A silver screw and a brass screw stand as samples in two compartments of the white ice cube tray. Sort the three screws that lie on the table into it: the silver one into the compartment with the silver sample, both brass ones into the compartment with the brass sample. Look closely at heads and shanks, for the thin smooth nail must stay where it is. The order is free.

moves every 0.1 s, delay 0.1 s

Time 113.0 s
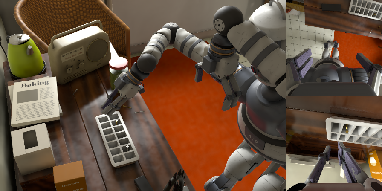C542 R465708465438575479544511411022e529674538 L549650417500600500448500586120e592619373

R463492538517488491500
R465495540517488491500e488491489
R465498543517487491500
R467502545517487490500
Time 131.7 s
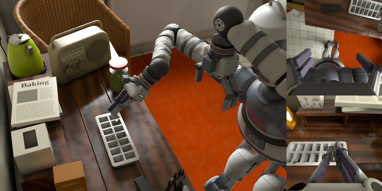C542 R473709460430566475466500594007e531676539 L549650417500600500448500586120e592619373

R500506501499492506500
R500509502499491506500
R500511501499493505500
R500512501499495504500
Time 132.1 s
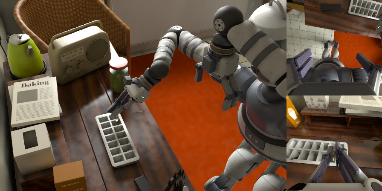C542 R473712460428561467457498590007e535681543 L549650417500600500448500586120e592619373

R500512500
R500511500
R500508500
R500505500500500500515
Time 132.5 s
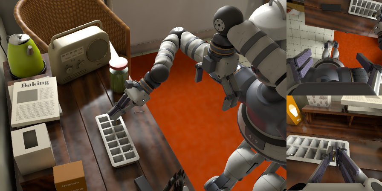C542 R473716460427559464454498589007e538683544 L549650417500600500448500586120e592619373

hold
hold
hold
hold
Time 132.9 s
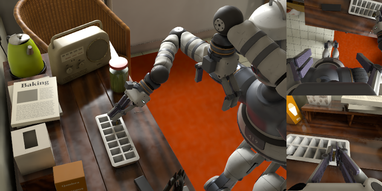C542 R473717460427559464454498589016e538683544 L549650417500600500448500586120e592619373

hold
hold
hold
hold
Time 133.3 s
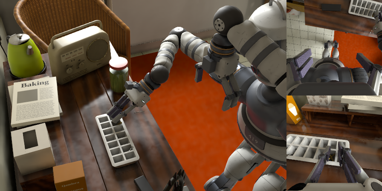C542 R473717460427559464454498589022e538683544 L549650417500600500448500586120e592619373

hold
R502494500500500499500
R503487501501500497500
R507479502503500494500
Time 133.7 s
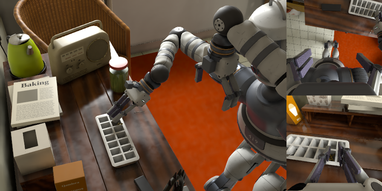C542 R474715460428559464454498589022e538683544 L549650417500600500448500586120e592619373

R511474502504500491500
R516473502506500488500
R519475503507500485500
R520480503508500484500
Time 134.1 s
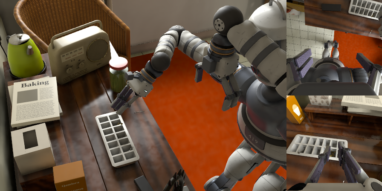C542 R479706461436570468454498589022e536680543 L549650417500600500448500586120e592619373

R520483503508500484500
R519487503508500485500
R517490503507500486500
R513493502505500489500e489490491
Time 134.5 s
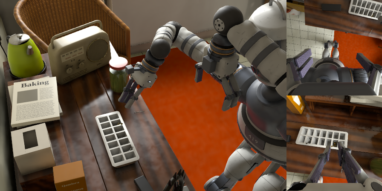C542 R486700463452584476453498588022e531673539 L549650417500600500448500586120e592619373

R508496501503500493500e492496493
hold
R501500501501500499500
hold
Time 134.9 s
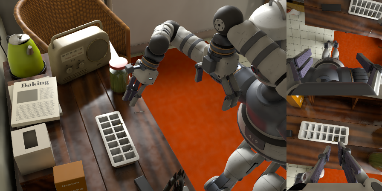C542 R489698463459589479453499588022e528671537 L549650417500600500448500586120e592619373

R500500500
hold
hold
hold
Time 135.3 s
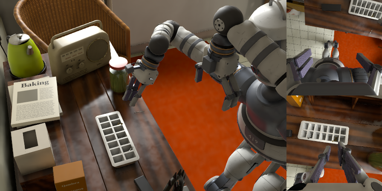C542 R489698463459589480453499588022e528670536 L549650417500600500448500586120e592619373

hold
hold
hold
hold
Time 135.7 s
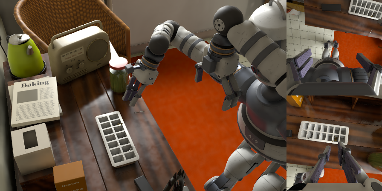C542 R489698463459589480453499588022e528670536 L549650417500600500448500586120e592619373

done
